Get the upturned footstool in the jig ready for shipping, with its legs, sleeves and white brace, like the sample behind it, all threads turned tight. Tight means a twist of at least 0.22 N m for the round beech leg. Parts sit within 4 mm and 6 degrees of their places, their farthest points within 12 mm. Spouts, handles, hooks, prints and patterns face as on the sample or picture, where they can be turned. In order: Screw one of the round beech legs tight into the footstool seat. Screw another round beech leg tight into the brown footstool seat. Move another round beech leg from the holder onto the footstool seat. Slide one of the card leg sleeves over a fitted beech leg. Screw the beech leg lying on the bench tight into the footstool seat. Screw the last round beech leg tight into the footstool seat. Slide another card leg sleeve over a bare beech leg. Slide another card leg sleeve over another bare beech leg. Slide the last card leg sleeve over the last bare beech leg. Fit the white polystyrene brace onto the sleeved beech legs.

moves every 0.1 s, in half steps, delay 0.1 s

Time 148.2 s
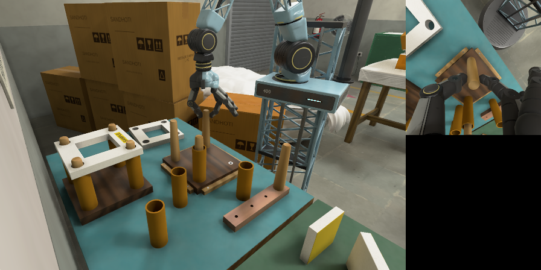C527 R503592475506600500599494492023t500475675i530618663m500521677r470616663e554429514

R500498500500560500500i500492505m500488496r500492505
R500498500500584500500t500508497i500492505m500487495r500492505
R500500500500596500500i500492505r500492505
R500500500500598500500i500492505r500492504
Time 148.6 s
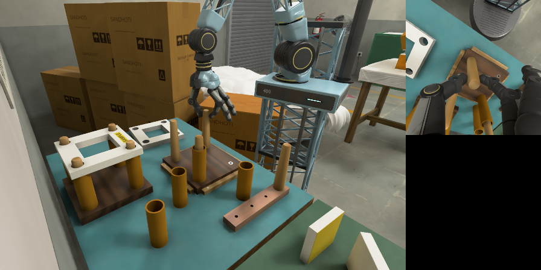C527 R503592475505600498587494451023t500476676i530608670m500522678r470607670e556428512

R500498500500596500500i500492504r500492504
R500498500500594500500i500495502r500493504
R500498500501592502500
R500498500501590502500i500496501m500487496
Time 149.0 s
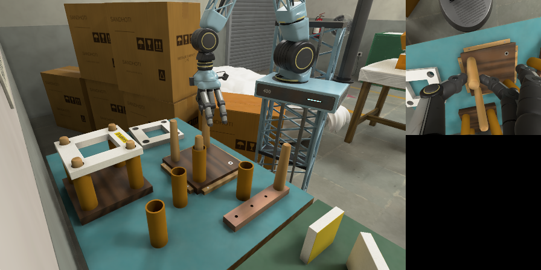C527 R503592475503600494533494406022t500476676i530598675m500521678r470597675e559427509

R500498500500586500500
R500498500500584500500
R500500500500584500500
R500500500500582500500
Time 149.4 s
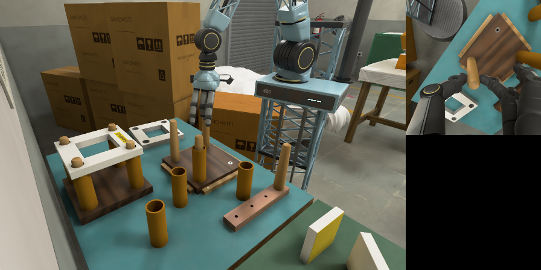C527 R503592475498600494468494406022t500476676i530594676m500521678r470595676e563426505

R500498500500582500500
R501498502500582500500
R501500502502582499500
R501500502502582499500
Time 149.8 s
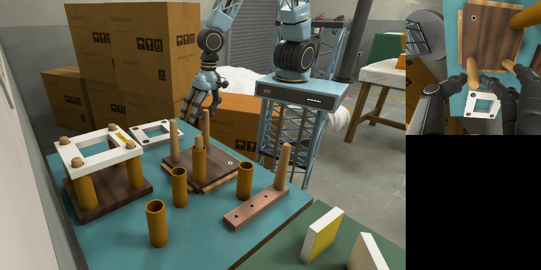C527 R503592475495600496414494449022t500476675i530594676m500522678r470595677e567427498

R500498500503584501500e521504462
R501498502501586502500
R500500500500586500500
R501500502500588500500
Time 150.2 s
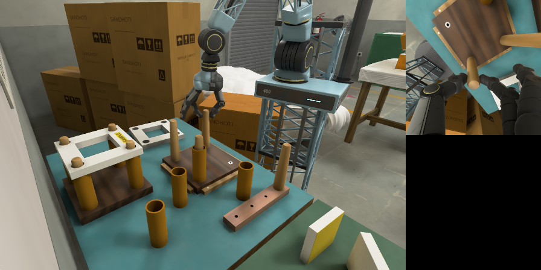C527 R503592475494600501401494510022t500476675i530594676m500522678r470595677e570428491

R500500500502590499500
R503498501502590499500
R502500499500592500500
R502500499501596502500e518516448
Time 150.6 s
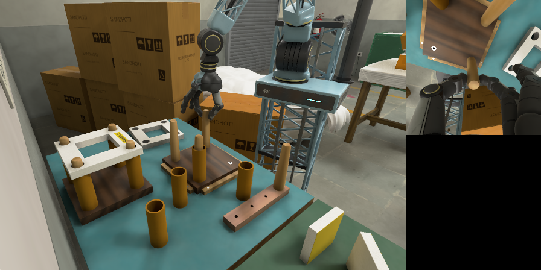C527 R503592475496600504423494564022t500476675i530594676m500521678r470595677e572429484

R503500501500600500500
R502500499500602500500
R501500502500604500500
R502500499502608499500
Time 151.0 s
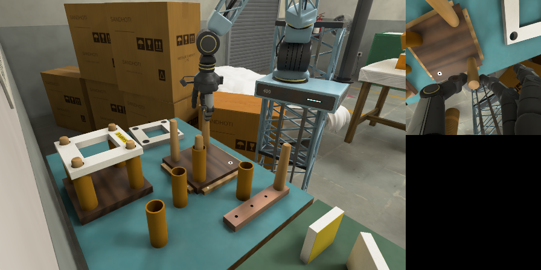C527 R503592475499600506487494599022t500476675i530594676m500521678r470595677e575433474

R502500499502610499500
R502500499500610500500
R502500499500606500500
R502500499500588500500
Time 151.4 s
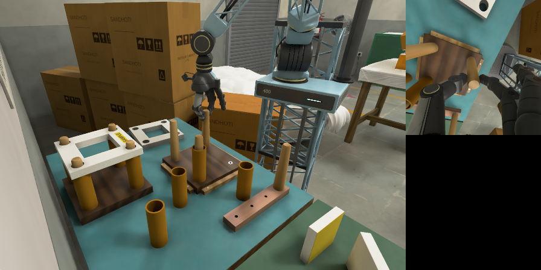C527 R503592475504600505571494570022t500476675i530594676m500521678r470595677e579441458

R501500497500562500500t500507498m500490497
R502500499500530500500t500502499m500497499
R500500500500502500500t500499500m500501500
R500500500500484500500
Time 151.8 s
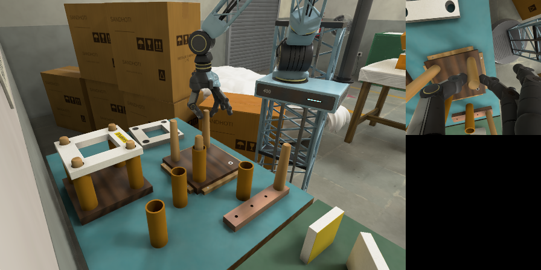C527 R503592475506600503592493538023t500475676i530594676m500522678r470595677e580443454

R502500499500468500500t500499500
R502500499500436500500t500499500m500501500
R500500500500406500500t500497500i500504498m500504500r500504498
R500498500499392498500t500494500i500512494m500506500r500512493
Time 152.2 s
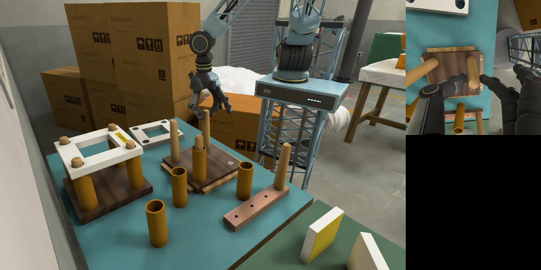C527 R503592475504600505572493569027t500473676i530594676m500524678r470595676e579439461

R500498500499390498500i500516491r500517491
R500500500500390500500t500497500i500520488r500519488
R501500502500394500500i500514491r500516489
R503500501500396500500i500510493r500511491
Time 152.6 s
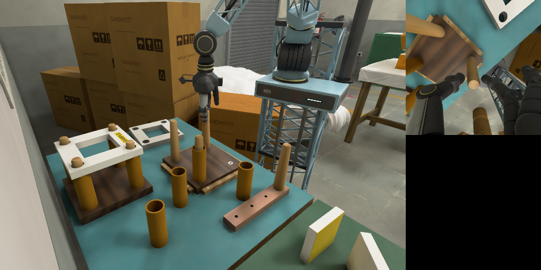C527 R503592475501600507508493599037t500468676i530611667m500529678r470612667e576434470

R500500500498398501500i500508494r500507494
R500498500498402501500i500506495r500503497
R501498502500406500500i500504497r500505496
R501500502499410498500
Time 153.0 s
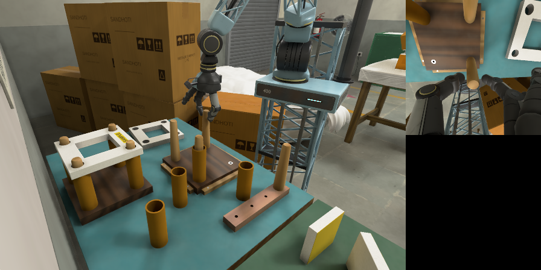C527 R503592475495600505430493571037t500468676i530623658m500529678r470621661e573429484

R500500500499412498500
R498500501500412500500r500501499
R501498502500412500500
R501498502500414500500
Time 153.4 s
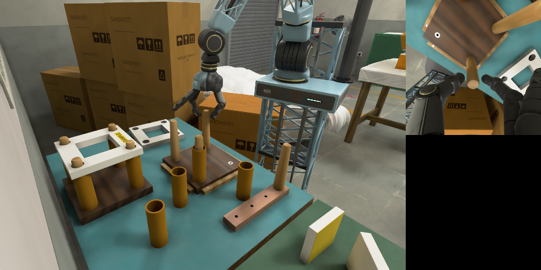C527 R503592475494600502402494519037t500468676i530625657m500529678r470625657e570428490

R500500500499416498500
R500500500499418498500
R500500500499418498500
R501500502500418500500
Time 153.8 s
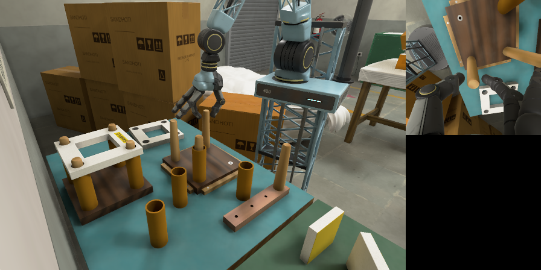C527 R503592475495600498410494456037t500468676i530625657m500529678r470625657e567427498

R499500503500418500500
R498500501499420498500
R500500500499418498500
R500500500500416500500
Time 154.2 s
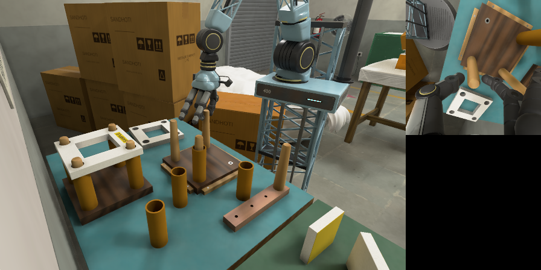C527 R503592475497600495452495412037t500468676i530625657m500529678r470625657e564426503

R500500500500414500500
R498500501499414498500
R498500501499414498500
R500500500500410500500
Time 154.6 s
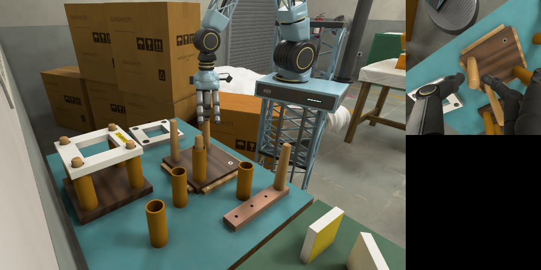C527 R503592475502600495523495403037t500468676i530625657m500529678r470625657e559427509

R502500499500406500500
R499500498499404498500e483504511
R497500499499402498500
R498500501500406500500t500502500m500497500
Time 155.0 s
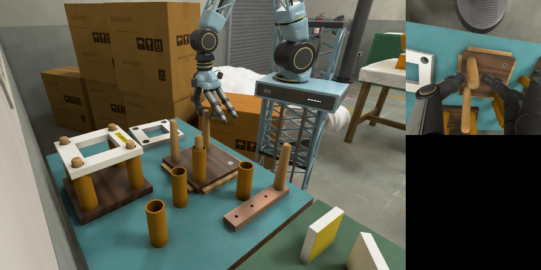C527 R503592475505600497575494434037t500468676i530625657m500529678r470625657e556428511

R500500500500426500500t500506500m500494500
R500500500500452500500t500509500m500491500
R500500500500478500500t500510500m500495500
Rt500505500m500499500
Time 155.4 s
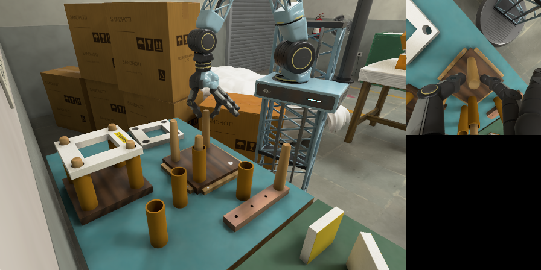C527 R503592475506600500599494487025t500474676i530625657m500523678r470625657e554429514

Rt500501500m500496499
Rt500504498i500498502m500491497r500497502
R502500499500506500500t500510496i500495504m500482493r500494505
R500502500500524500500t500520492i500493506m500469486r500493506
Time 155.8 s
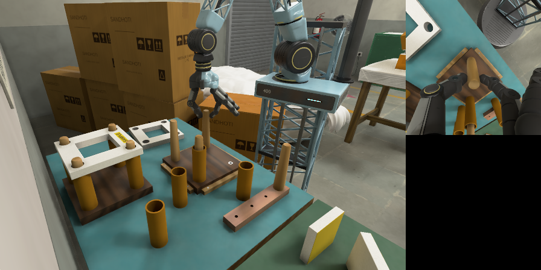C527 R503592475506600500599494486023t500476676i530622659m500522678r470621659e554429513

R500502500500546500500t500529486i500492506m500457476r500492506
R500500500500572500500i500492506r500492506
R500500500500594500500i500492506m500457476r500492506
R500500500500600500500t500528487i500492505r500492505
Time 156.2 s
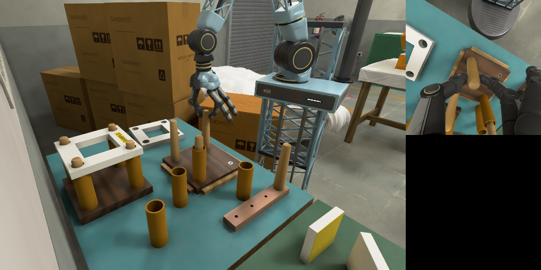C527 R503593475505600497579494439020t500477675i530613666m500521677r470612667e556428511

R500500500500598500500i500492505r500492505
R500500500501594502500i500492505r500492505
R500500500501590502500i500492505r500492505
R500500500500588500500
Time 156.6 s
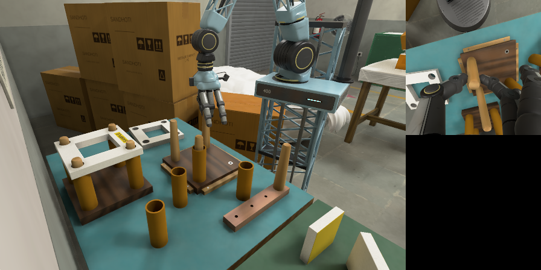C527 R503593475502600495528494404020t500477675i530604672m500521677r470604672e558427509

R500500500500588500500
R500500500501586502500
R499500498501584502500
R497500499500584500500
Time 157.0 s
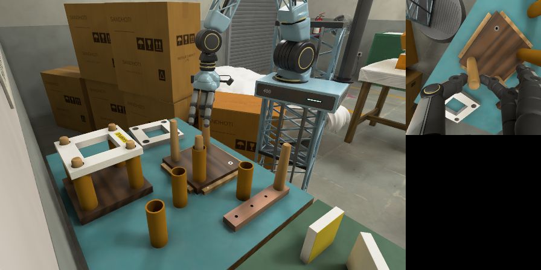C527 R503593475498600495463494407020t500477675i530600675m500521677r470599675e562427505

R498500501500584500500
R500500500502582499500
R500500500502582499500
R500500500500582500500
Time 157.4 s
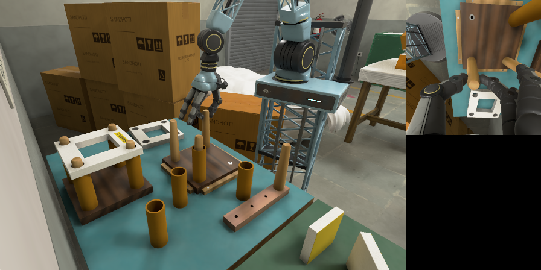C527 R503593475495600497416494446020t500477675i530600675m500521677r470599675e565427499

R500500500501584502500
R500500500500586500500e519506458
R500500500500586500500
R501500502502588499500
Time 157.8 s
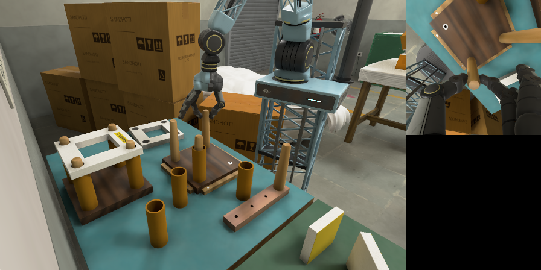C527 R503593475494600500400494508020t500477675i530600675m500521677r470599675e569427492

R501500502502590499500
R501500502500590500500
R501500502500592500500
R503500501502596499500
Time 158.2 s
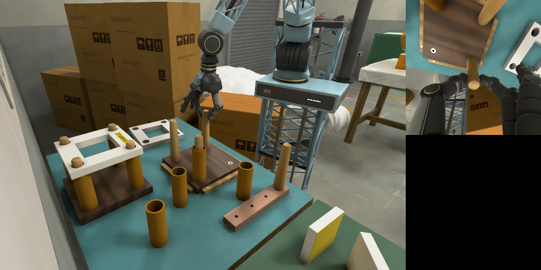C527 R503593475495600504427494568020t500477675i530600675m500521677r470599675e572429483

R500500500502600499500
R500500500500590500500
R502500499500572500500
R502500499500546500500
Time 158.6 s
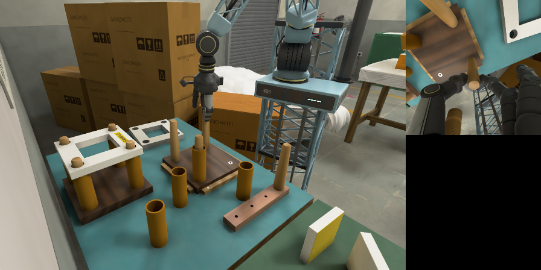C527 R503593475500600506493494600020t500477675i530600675m500521677r470599675e576434471

R502500499500520500500
hold
hold
R503500501500534500500
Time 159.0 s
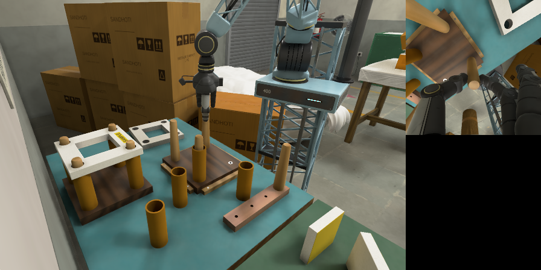C527 R503593475500600506503494600020t500477675i530600675m500521677r470599675e576434470

R503500501500568500500
R502500499500582500500
R502500499500578500500
R502500499500548500500
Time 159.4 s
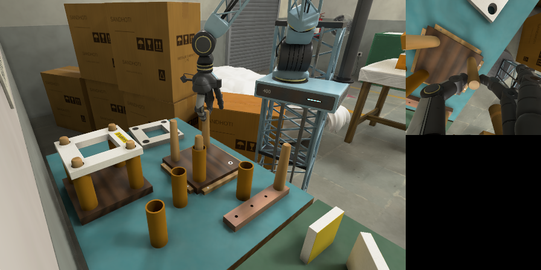C527 R503593475503600505554494584020t500477675i530600675m500521677r470599675e578439462

R502500499500518500500
hold
hold
R501500502500518500500
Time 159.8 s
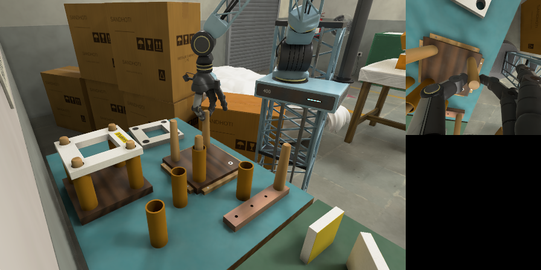C527 R503593475503600505560494579020t500477675i530600675m500521677r470599675e579439460

R501500502500536500500
R500500500500544500500
R502500499499542498500
R502500499500526500500
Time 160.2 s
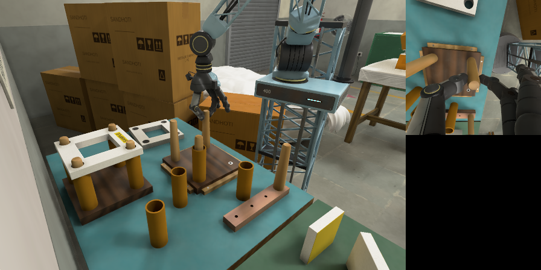C527 R503593475505600504578494563020t500477675i530600675m500521677r470599675e579441457

R500500500500510500500
hold
hold
Rt500515495m500477491
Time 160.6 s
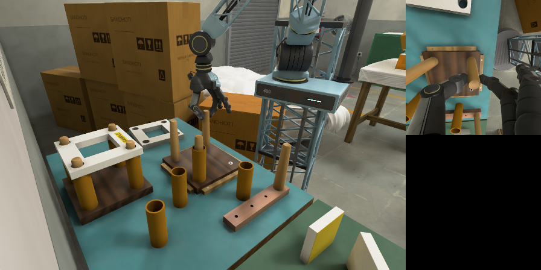C527 R503593475505600504581494558020t500477675i530600675m500521677r470599675e579442456

R501500502500502500500t500499500m500499500
R500498500500500500500m500501500
R500494500500498500500
R500474500t500500499
R502452499500498500500t500499500m500500499
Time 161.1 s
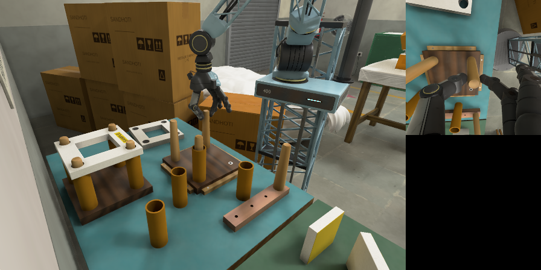C527 R503590475505600504581494559025t500475675i530600675m500523678r470599675e581441457

R511438490500486500500t500495500i500502499m500504500r500502499
R522438477500468500500t500492500i500513492m500508500r500513492
R540458456500438500500i500518488r500519488
R557484441502412499500t500496500i500517488m500504500r500518487
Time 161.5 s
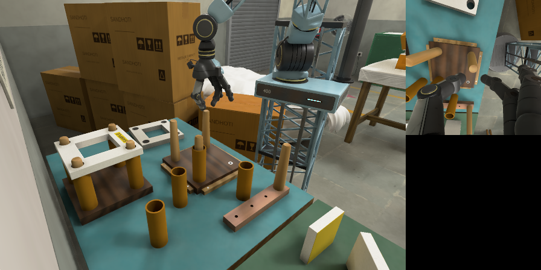C527 R506579471504600504569494572035t500470675i530607671m500528678r470606671e589435465

R564500432502398499500i500512491
R564504428500394500500i500508493r500505496
R563502431499394498500i500505496r500510492
R564502432499396498500i500502498r500509492
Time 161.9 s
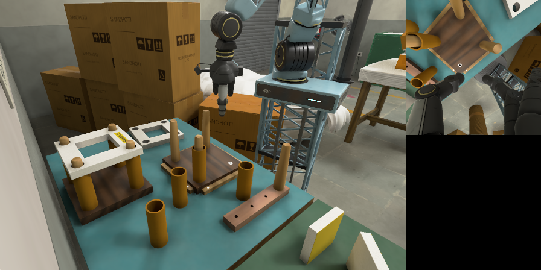C527 R521579455499600507490493599040t500468675i530621660m500530678r470620661e598427479

R564504432499396498500i500504496r500505496
R564504432499396498500
R564502432499396498500i500504496
R564502432497396499500
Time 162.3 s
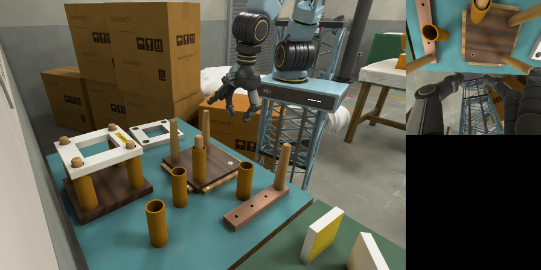C527 R533579442495600506428493569040t500468675i530621660m500530678r470624658e599425485

R562502433497396499500
R562502433499396498500
R561504432499396498500
R561504432499396498500
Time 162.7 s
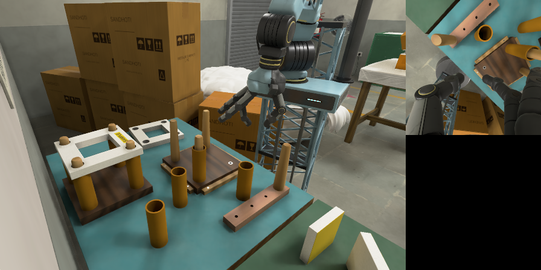C527 R547580427493600501400493497040t500468675i530621660m500530678r470625657e599424488

R561504436499398498500
R559502437498404496500e501506484
R550502444498424496500
R540502456499448498500
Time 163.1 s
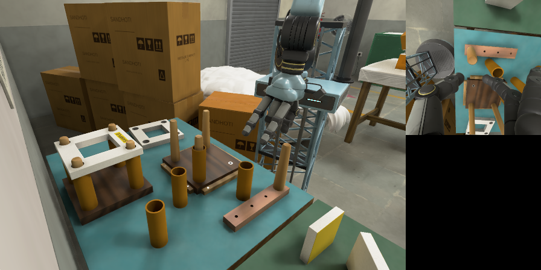C527 R562581412496600496433494426040t500468675i530621660m500530678r470625657e600426484

R522502477499474498500
R507502492499492498500
hold
hold
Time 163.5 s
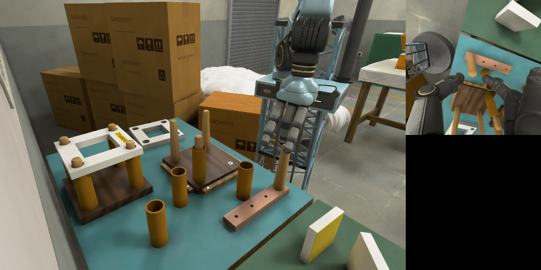C527 R565581409496600496443494418040t500468675i530621660m500530678r470625657e600426482

hold
hold
R498514501
R498530501
R498540501
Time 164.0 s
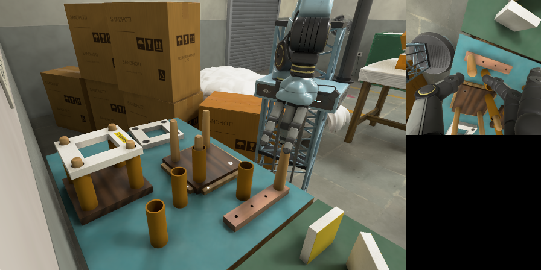C527 R565583409497600495442494419040t500468675i530621660m500530678r470625657e599427480

R499544503498500501500t500501500i500503497m500499500
R499538503t500504500m500495500
R500526500t500507500m500492500
R500512500t500510500m500490500
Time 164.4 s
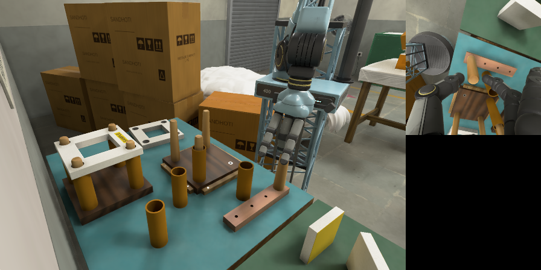C527 R564591409496600495442494419037t500469675i530621660m500529678r470625657e598429475

R500504500t500501500m500498499
Rt500505499i500502498m500491497r500497503
Rt500509497i500498501m500484494r500493506
Rt500514495i500495504m500479492r500493506
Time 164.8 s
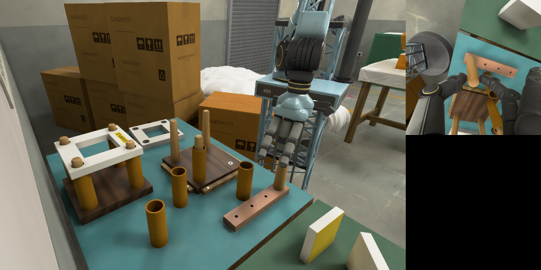C527 R564593409496600495442493419025t500474675i530620661m500522677r470624657e598430473

Ri500494505m500482493r500492506
R500496500t500514495i500495503m500481493r500492506
R500482500i500497502r500492506
R498464501500498500500i500497502r500492505
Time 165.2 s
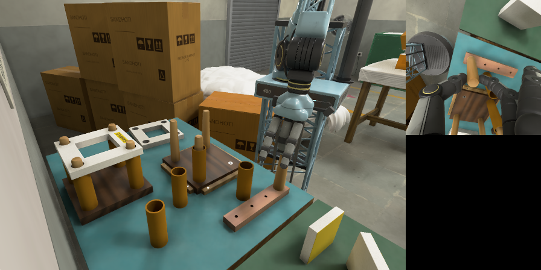C527 R564592409496600495442494419021t500476675i530610669m500520677r470613666e598430474

R491448509500488500500t500513496i500494504r500492505
R483444516500472500500
R472458524500454500500i500497502r500493504
R465478528500442500500
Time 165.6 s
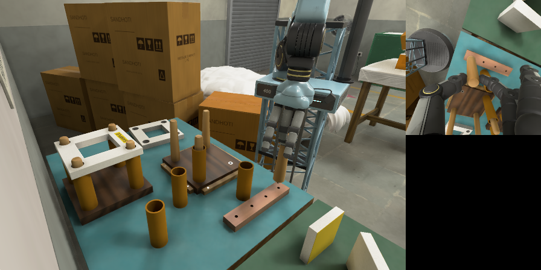C527 R563583410497600494451493413021t500476675i530606672m500520677r470605671e597426483

R462490531502436499500
R460494532502434499500r500497501
R462496531500434500500
R462496531500434500500r500497501
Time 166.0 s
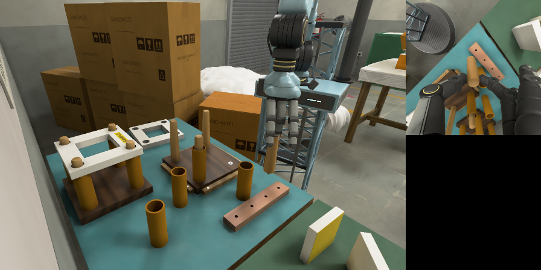C527 R554580418500600494501494400021t500476675i530605672m500520677r470599675e590424490

R462498531501434502500r500496501
R462498531501434502500
R462498531500434500500
R460498532500432500500
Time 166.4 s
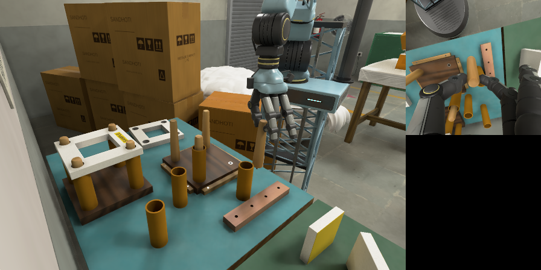C527 R547579423502600494544494410021t500476675i530605672m500520677r470595676e587424493

R459498533500430500500
R460496532501430502500
R460496532501430502500
R457496534500428500500
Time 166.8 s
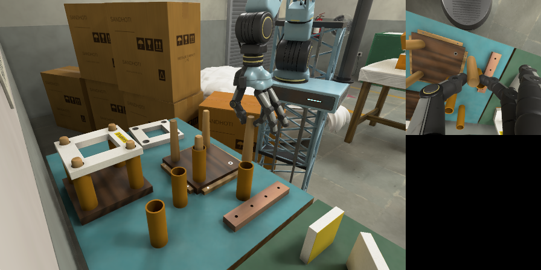C527 R537578431505600496586494450021t500476675i530605672m500520677r470594676e581424496

R457498534500434500500
R459498533501446502500e488502502
R468498526501464502500e493500499
R484498513500484500500
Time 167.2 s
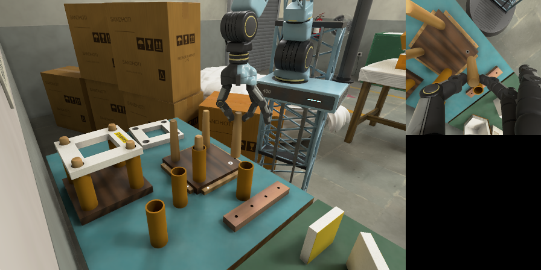C527 R528578439506600499600494492021t500476675i530605672m500520677r470594676e578424497

hold
R500498500501500502500
R502498499
hold
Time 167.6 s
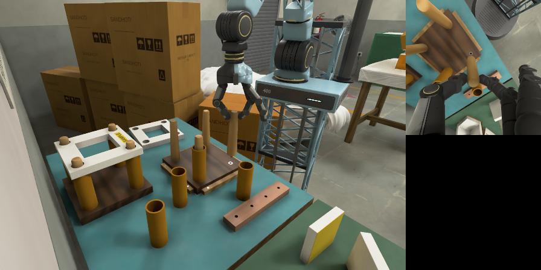C527 R527578439506600499600494496021t500476675i530605672m500520677r470594676e577424497

hold
R502500499
hold
hold
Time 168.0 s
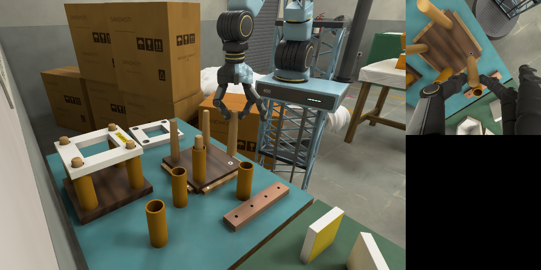C527 R527578439506600500600494496021t500476675i530605672m500520677r470594676e578424497

hold
R499512512501498497500
R500526522
R499536523
